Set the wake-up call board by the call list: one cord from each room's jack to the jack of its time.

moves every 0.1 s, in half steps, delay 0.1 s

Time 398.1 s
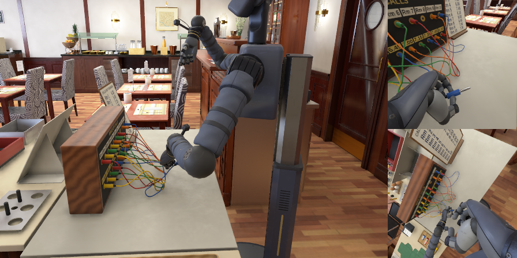C518 R489531595478541411479587545011t517529606i517566608m506543574r490541566l479539559e544539674 L486643549539582542585486448002t518466606i518443607m506455562r490458556l478459551e510590439

L493472515507470479500t501492496i502508496l500499500
L494472517509472480500r500499500
L493474515509472480500
L491476517510470482500
L493478518510470482500
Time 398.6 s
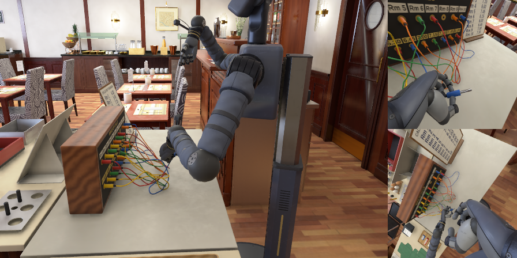C518 R489531595478541411479587545011t517529606i517566608m506543574r490541566l479539559e544539674 L484634554540570558591471472002t517466606i520443608m506455562r490457556l478458551e513594442

L491478517509470483500e517520517
L491478517510468485500e517520520
L490478518510468485500e521524524
L490480518509468483500
L487480518509468483500
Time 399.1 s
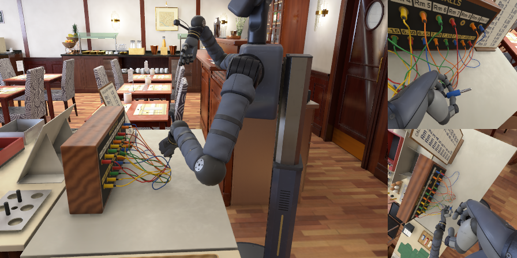C518 R489531595478541411479587545011t517529606i517566608m506543574r490541566l479539559e544539674 L481628559531558576590457497002t517466606i520443608m506455562r490457556l478458551e518600447

L487480518509468483500
L486480520507468485500
L484482521507468485500
L483480520507468485500t503492496
L481480521507468485500t501492496
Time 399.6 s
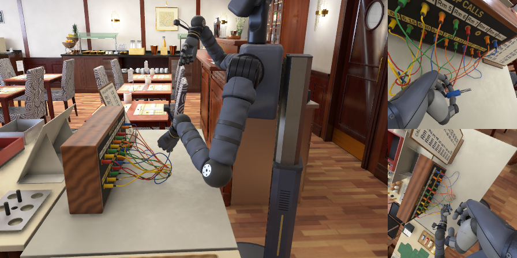C518 R489531595478541411479587545011t517529606i517566608m506543574r490541566l479539559e544539674 L476622565514548587579442519002t517466606i520443608m506455562r490457556l478458551e524608458

L480482522507468485500
L480484522507468482500t501491496i501510495e505516557
L477484522507468482500t501492496i500509495
L474484522507470482500e494508556
L473484524509470480500t501491496i501510495e475500546
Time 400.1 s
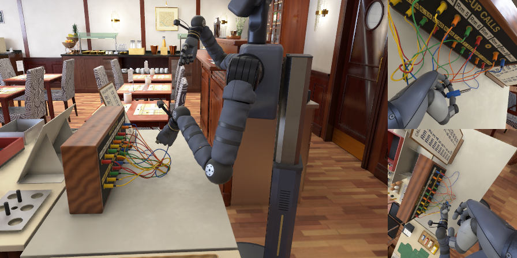C518 R489531595478541411479587545011t517529606i517566608m506543574r490541566l479539559e544539674 L470617571493540591560429536002t517466606i519443608m506455562r490457556l478458551e527613474

L469484525509472480500i502509496e473498546
L466484525510472479500t502492496e481500555
L464486526512472478500
L460488528513476476500
L456490529516478476500
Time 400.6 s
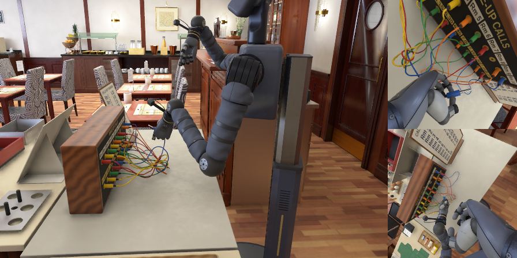C518 R488531595478541411479587545011t517529606i517566608m506543574r490541566l479539559e544539674 L460612578475535590533415542002t517466606i519443608m506455562r490457556l478458551e522613489

L452492528517478478500
L447496526520478480500e473486529
L447502523523476483500e470488510
L446512516524476488500t501490496i501510495e482492504
L450516512523476492500t502489494i502512493l501501500e490496501
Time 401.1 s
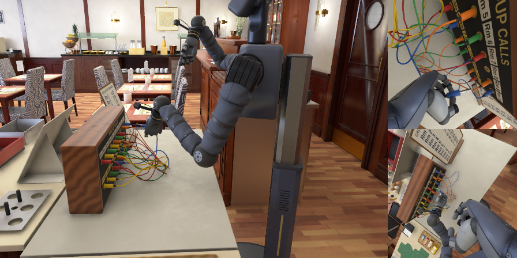C518 R489531595478541411479587545011t517529606i517566608m506543574r490541566l479539559e544539674 L446611585462525589507405529002t517466606i519443608m506455562r490457556l478458551e516610500

L459518509518478496500t502487493i502514492e499500501
L467520504514480500500t503485492i501515491e504502501
L476518501511484500500t503483491i498515490e503502497
L486512500506490500500t503484492e501500496
Lt502489495i501511494l500499500
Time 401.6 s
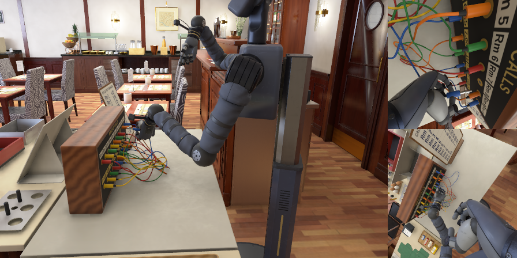C518 R489531595478541411479587545011t517529606i517566608m506543574r490541566l479539559e544539674 L434615587446512583499401513001t516465606i520443608m506455562r490457556l478458551e515610500

Lt503491496i501509495
L500500500500500500500
L500500500
Lt502491496
hold
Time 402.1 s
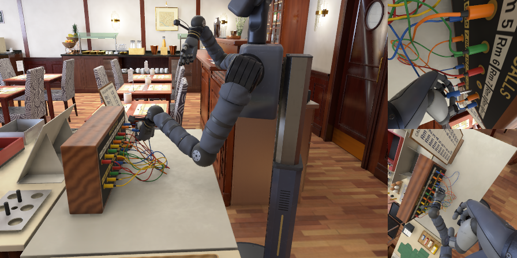C518 R489531595478541411479587545011t517529606i517566608m506543574r490541566l479539559e544539674 L433616587445511582499401512002t516466606i519443608m506455562r490456556l478458551e515610500

hold
hold
hold
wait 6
L496502499501502496500
L493504498502504490500
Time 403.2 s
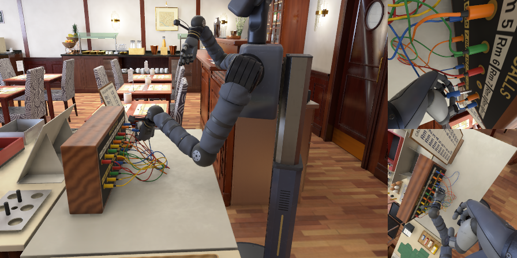C518 R489531595478541411479587545011t517529606i517566608m506543574r490541566l479539559e544539674 L433616587445511583498401512002t516466606i520443608m506455562r490456556l478458551e515610500

L490504498502506487500
L490504498502506487500
L496502499500504492500
hold
hold
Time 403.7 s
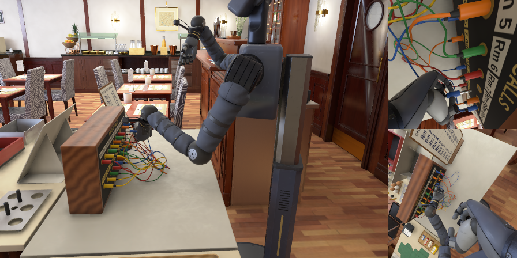C518 R488531595478541411479587545011t517529606i517566608m506543574r490541566l479539559e544539674 L432617587450515585490401512002t516466606i520443608m506455562r490456556l478458551e511608500

hold
hold
hold
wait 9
L492500500
L484500498
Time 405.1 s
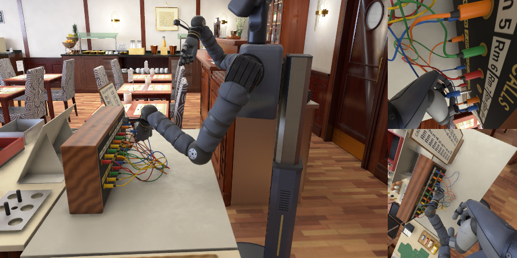C518 R489531595478541411479587545011t517529606i517566608m506543574r490541566l479539559e544539674 L432617587450515585490401512002t516466606i520443608m506455562r490456556l478458551e511608500

L483498497
L483498497
L484498498
L486496500
L487496498
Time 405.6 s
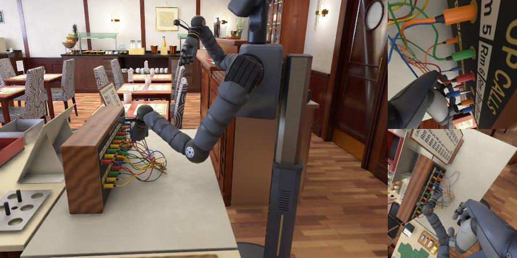C518 R489531595478541411479587545011t517529606i517566608m506543574r490541566l479539559e544539674 L427617586450515585490401512002t516466606i520443608m506455562r490456556l478458551e508607501

L489496497
L490496496
L492494497t502489495i501511494l501501500
Lt503487493i502513492
Lt503485492i502514491
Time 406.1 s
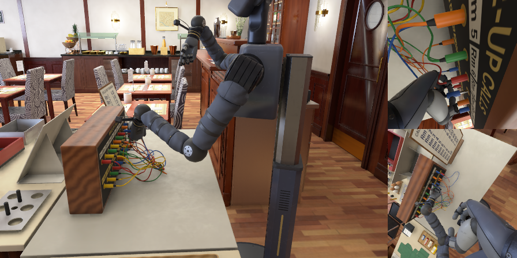C518 R489531595478541411479587545011t517529606i517566608m506543574r490541566l479539559e544539674 L425616586450515585489401511002t516466606i519443608m506455562r490457556l478458551e506606501

L497498500t503483491i503516490
Lt504482490i504517489
L497498500500498500500t504481489i504518488
L497496500499488501500i503518488e503502503
L496494501499478504500
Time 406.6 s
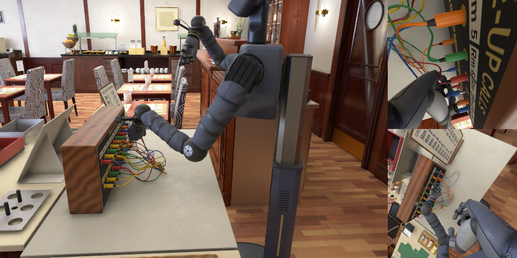C518 R489531595478541411479587545011t517529606i517566608m506543574r490541566l479539559e544539674 L424616585448515584489401511001t516465606i518443608m506455562r490457556l478458551e506606501

L497496503499472504500e528508529
L499498501500472503500e543508550
L497498500500482503500e536506543
hold
hold
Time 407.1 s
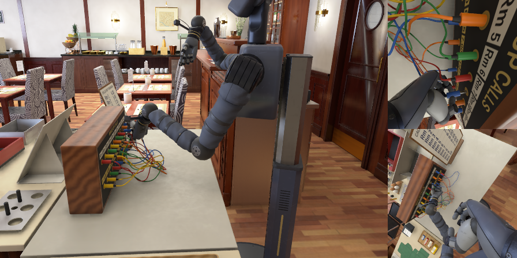C518 R489531595478541411479587545011t517529606i517566608m506543574r490541566l479539559e544539674 L424615586432514572490401510001t516465606i519443608m506455562r490457555l478458551e514607509

L499498496500498500500
hold
hold
L504496499
hold
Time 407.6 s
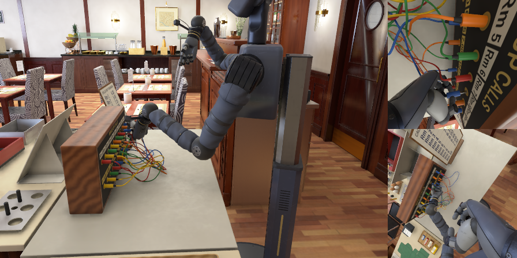C518 R489531595478541411479587545011t517529606i517566608m506543574r490541566l479539559e544539674 L424615586432514572490401509001t516465606i519443608m506455562r490457555l478458551e514608510

hold
L503498497
hold
hold
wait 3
L501498499510500502500
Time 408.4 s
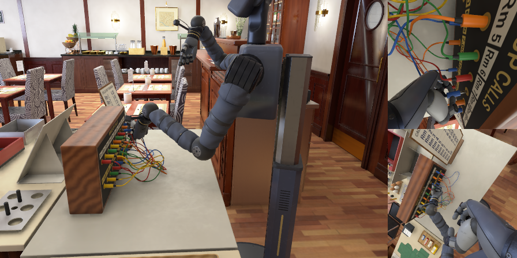C518 R488531595478541411479587545011t517529606i517566608m506543574r490541566l479539559e544539674 L424615586432514572490401509001t517465606i519443608m506455562r490457555l478458551e515608510

L500498497521500502500e507508479
L499498496525502503500e505508468
L497498497523502503500e502508470
L493498496516500502500
L489498497
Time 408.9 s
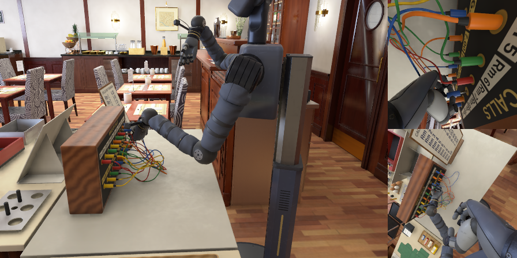C518 R489531595478541411479587545011t517529606i517566608m506543574r490541566l479539559e544539674 L424615586433500574491401492001t516465606i519443608m506455562r490457555l478458551e516609504

L483494497e485494496
L482492496e482492496
L479494490e485494493
L476498487e485496493
L475502488e485496493
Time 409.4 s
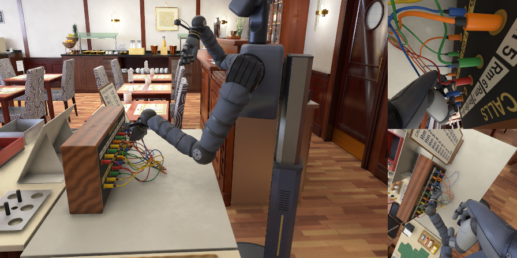C518 R489531595478541411479587545011t517529606i517566608m506543574r490541566l479539559e544539674 L423614586433499574490401491001t516465606i519443608m506455562r490457555l478458551e514609503

L480506494e487494496
L483506497e487494498
L482506501
L477504505
L474500505
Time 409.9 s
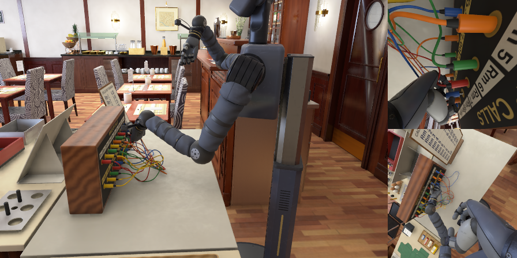C518 R490531595478541411479587545011t517529606i517566608m506543574r490541566l479539559e544539674 L421615585433499574491401490001t515465606i519443607m506455562r490457556l478458551e512608502

L473496504
L472492502
L470492498
L472494494
L480494494
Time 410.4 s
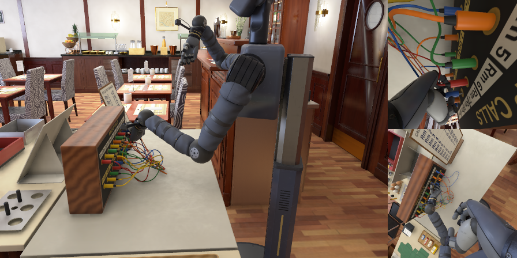C518 R490531595478541411479587545011t517529606i517566608m506543574r490541566l479539559e544539674 L420615586433499574490401490001t515465605i519443607m506455562r490456556l478458551e511608503

L493496496
L496496499
hold
hold
hold
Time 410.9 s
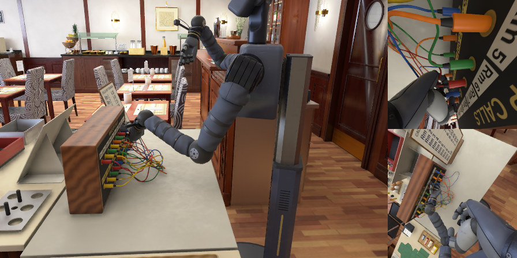C518 R489531595478541411479587545011t517529606i517566608m506543574r490541566l479539559e544539674 L420615585433499574491401490001t515465606i519443608m506455562r490457556l478458551e512608502

hold
L494496497
Lt504487493i502513492m500501503r500501502l500501501
Lt503496498i500503497m500502507r500502505l501501503
Lt502504502i499495500m500500508r500504507l501502507
Lt502505502i498494500m500500510r500502509l501501505
Li499495500m500500508r500501508
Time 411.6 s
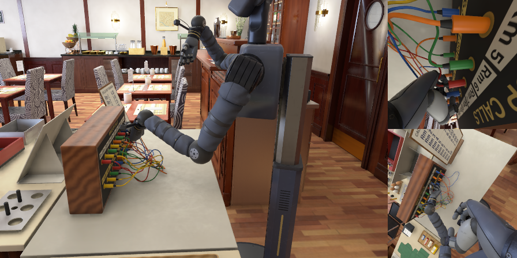C518 R489531595478541411479587545011t517529606i517566608m506543574r490541566l479539559e544539674 L420615585433499574491401490002t516466606i519440608m506456567r490459559l479460554e512608502

Lt500502500m500501506r500499506l500500502
Lt500500499i499500500m500500505r500499504
L496500507i500501500r500499503l500500502
Lm499499504
L498500507
L511502509497504500500r500499501
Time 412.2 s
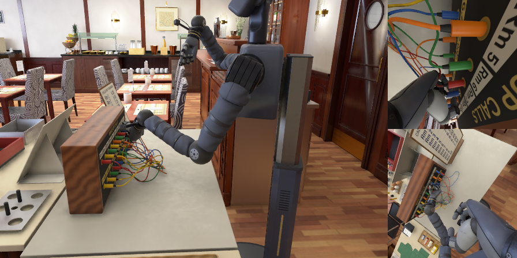C518 R489531594478541411479587545011t517529606i517566608m506543574r490541566l479539559e544539674 L420614584433499574491401490008t518469607i518436608m506457574r490460568l479460559e512608502

L524506510496510501500m500498503
L530506510496514501500r500499500e502504482
L531504509496514499500r500500499e499502482
L523502506
Lr500500499l500501501
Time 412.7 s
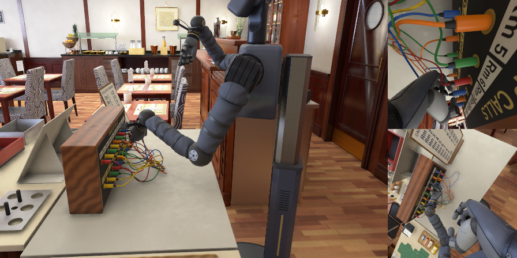C518 R488531595478541411479587545011t517529606i517566608m506543574r490541566l479539559e544539674 L424615585439500579491401494008t518469607i518436608m506456577r490460567l479460559e512609499

L513504504500502500500m500500499
Ll501501501
hold
Lm500501498r500499500l501500500
L513506507499500499500
L515506510l500499500
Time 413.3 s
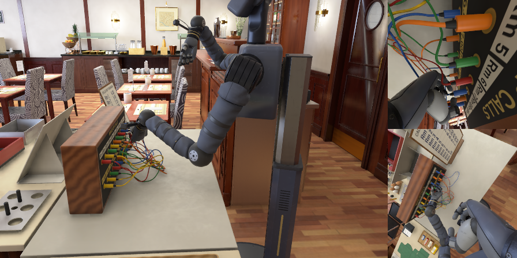C518 R488531595478541411479587545011t517529606i517566608m506543574r490541566l479539559e544539674 L425615585440500580492401494008t518469607i518437608m506456575r490460566l479462560e512609498

L515506510
hold
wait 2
Lt500495500i501505500
hold
Li501505500
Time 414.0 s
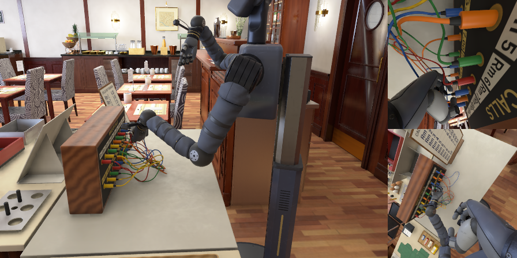C518 R488531595478541411479587545011t517529606i517566608m506543574r490541566l479539559e544539674 L426615586440501580491401494005t518467607i518439608m506456574r490460566l479461560e512609499

Li500505500
Lt500499500i500505500
Lt500499500i500505500
Lt500498500i500501500
Lt500497499i500500499
Lt500497498i501505497
Lt501490494i502512493m500500497r500500498l500500498
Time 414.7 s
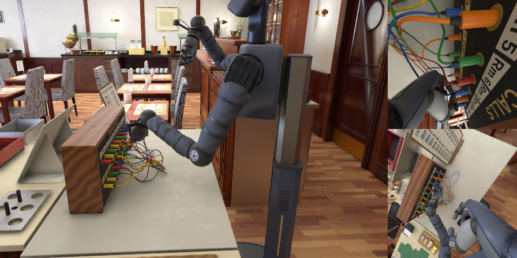C518 R488531595478541411479587545011t517529606i517566608m506543574r490541566l479539559e544539674 L426615586440501580491401494000t517463607i519444608m506457574r490460566l479461560e512609499

L510504504t502485490i504518489r500500497
Lt502483489i503518488m500500497r500500497l501500497
L506502503m500500497r500500497l501499497
L501502501m500500497r500500497
L496502501m500500497l500500498
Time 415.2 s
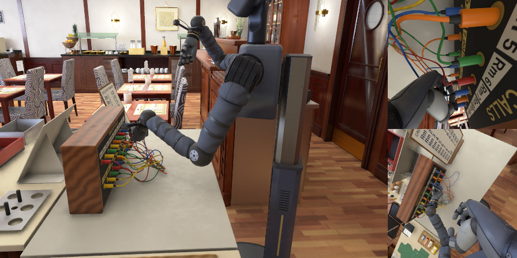C518 R488531595478541411479587545011t517529606i517566608m506543574r490541566l479539559e544539674 L426615586440501580491401494000t517462605i519448607m506456570r490460562l479460556e512609499

L492502500t503483490m500500497r500499497l500500498
L484502498
L480502497m500500497r500499497l500499498
L479502498
L480502497m500500497r500499498l500499498
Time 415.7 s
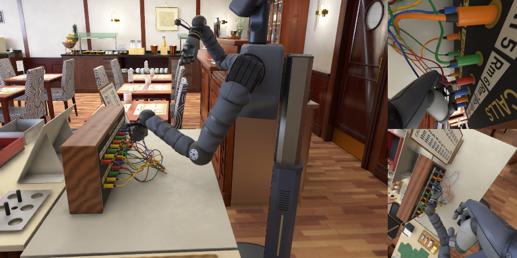C518 R490531595478541411479587545011t517529606i517566608m506543574r490541566l479539559e544539674 L425616587441501580491401495000t517461605i519448607m506456566r490459558l478460553e511608499

L489502497
L503502497
L510502499m500499499r500499499l500499499
hold
hold
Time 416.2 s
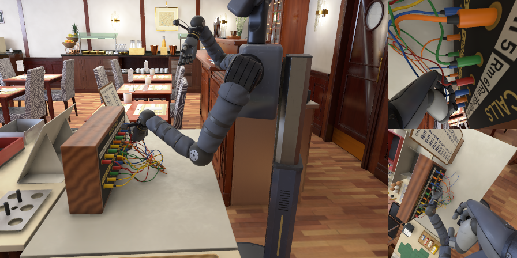C518 R488531595478541411479587545011t517529606i517566608m506543574r490541566l479539559e544539674 L425616586440501580491401494000t517462605i519448607m506456563r490458556l478458551e512609499

hold
L506502500
L503500500
L497496497
L494496494
L493498493
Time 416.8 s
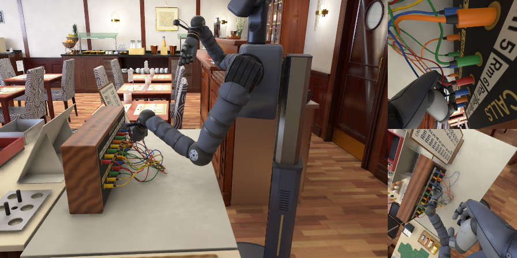C518 R488531595478541411479587545011t517529606i517566608m506543574r490541566l479539559e544539674 L425615586440501580491401495000t517462605i519448607m506455563r490457556l477458551e512609499

L490502493
L487506493
L486508494
L486508497
L484508498
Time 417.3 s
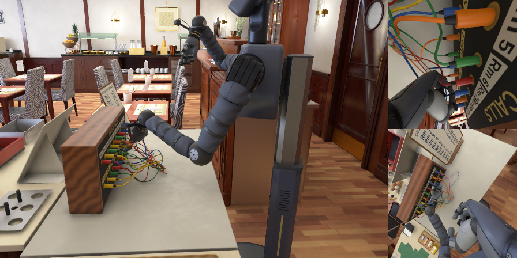C518 R489531595478541411479587545011t517529606i517566608m506543574r490541566l479539559e544539674 L425616586441501580491401494000t517462605i519448607m506455563r490457556l477458551e511608499

L484506501e487496498
L484502501
L483500500
L482496498
L483496494
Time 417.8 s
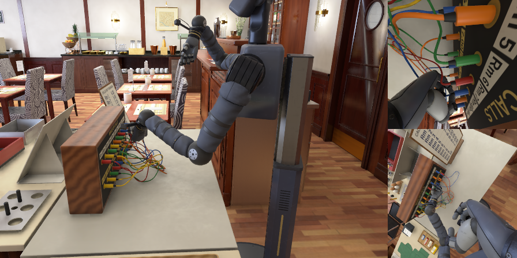C518 R489531595478541411479587545011t517529606i517566608m506543574r490541566l479539559e544539674 L425616587440501580491401495000t516462605i519448607m506455563r490457556l477458551e510608499

L485498493
L485502493
L492504494
L506504494
L511502497
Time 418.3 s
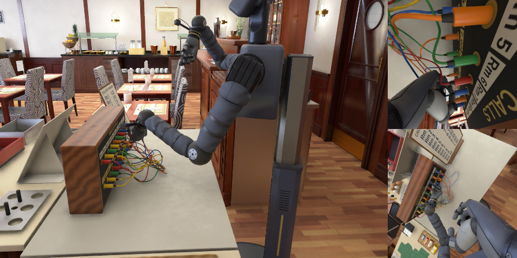C518 R489531595478541411479587545011t517529606i517566608m506543574r490541566l479539559e544539674 L424615586440501580491401495000t516462605i519448607m506455563r490457556l477458551e510608499

L510502499
hold
hold
Lt503485491i503514490m500500501
Lt502494496i501504495m500502503r500501502l501500501
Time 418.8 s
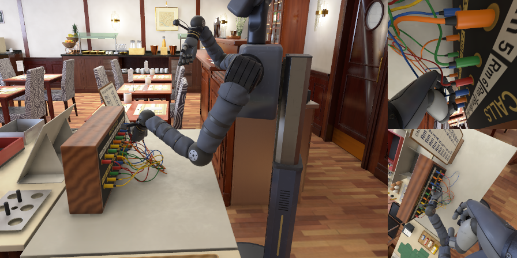C518 R488531595478541411479587545011t517529606i517566608m506543574r490541566l479539559e544539674 L425616586440501580491401495000t517462606i519448608m506455563r490457556l477458551e512609499

Lt501505501i499491500m500501506r500502507l501501504
Lt500509500i498487500m500501510r500502506l501502505
Lt500509501i498486501r500501505l501502505
Lt500507501i499492501r501500504l500501504
Lt500503500i500498500r501500505l501501504
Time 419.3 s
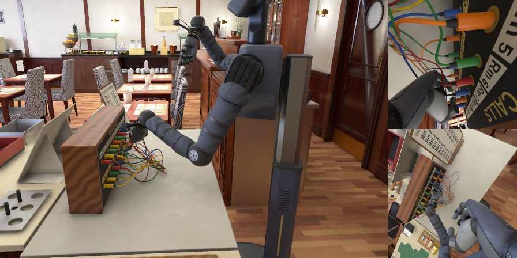C518 R488531595478541411479587545011t517529606i517566608m506543574r490541566l479539559e544539674 L425616585440501580491401495008t517469606i518436608m506457572r490460562l478460556e512609499

Lr501500505l501500505
Lr500500505l501500505
Lt500499500
L518500502r500499502
L535498499r500499502l501500501
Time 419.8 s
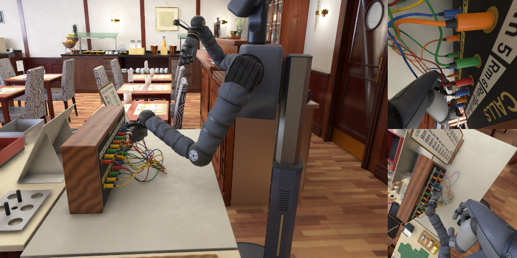C518 R488531595478541411479587545011t517529606i517566608m506543574r490541566l479539559e544539674 L425615585440501580491401494012t517472606i518434608m506457574r490461568l479461562e512609499

L557490495499502499500r500499501
L574478492500504497500l500500499
L584464488501508496500
L589452486499512493500r500500499l500500497
L582450473496518490500l500500498
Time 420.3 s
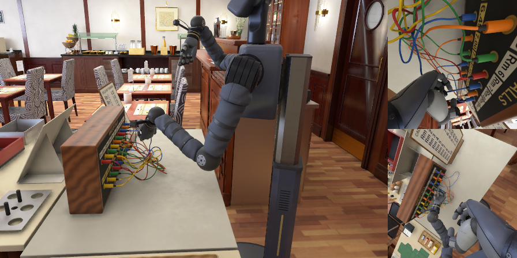C518 R488531595478541411479587545011t517529606i517566608m506543574r490541566l479539559e544539674 L438611583442502582490401495011t517471606i518434608m506457574r490460569l479461562e520612495

L568458456493526484500r500500499l500500498
L547466443489528486500r500500498
L529474438483530488500
L519478439479532493500
L516480442477532497500
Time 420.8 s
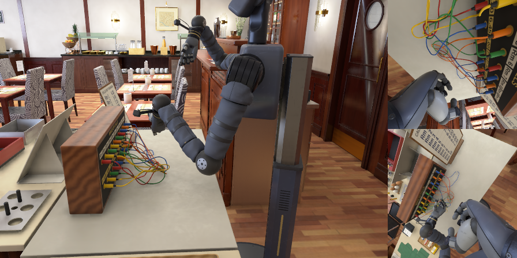C518 R489531595478541411479587545011t517529606i517566608m506543574r490541566l479539559e544539674 L455601571463515591479403508011t517471606i518434608m506457574r490460567l479461560e517612486

L519482445477530503500
L521482447479528507500
L519482448480528511500
L518482449481528515500
L515484452484528518500e475472443
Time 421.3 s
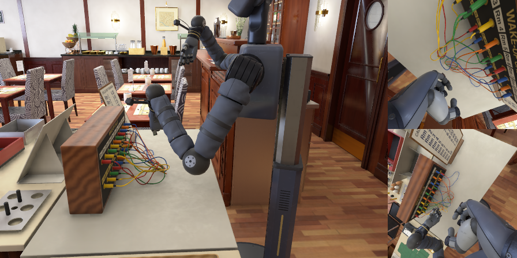C518 R489531595478541411479587545011t517529606i517566608m506543574r490541566l479539559e544539674 L460597557485532593486406530011t517471606i518434608m506457574r490460567l479461560e507606475

L516486454487528521500e477464425
L516486456493528524500e490470429
L516486459495526524500e506482444
L515488466500524523500e515486452
L512490475503520520500
